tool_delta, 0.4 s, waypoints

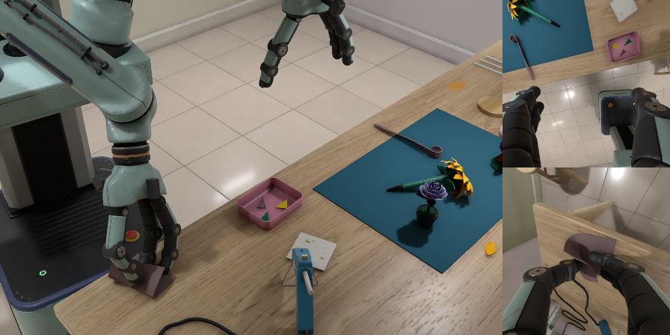R -174 715 628, 6 87 -48, 55 37 74, 18, tips 0 -16 177, 15 12 178, -15 37 177. L 111 516 964, 0 100 0, -84 0 -55, 152, tips 0 92 177, 15 -91 178, -15 -91 178. Camera 745, 1 62 78, 100 -1 0

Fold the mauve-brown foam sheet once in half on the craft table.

R495500500503521496501t500501500i500500500m500502501 L500500500
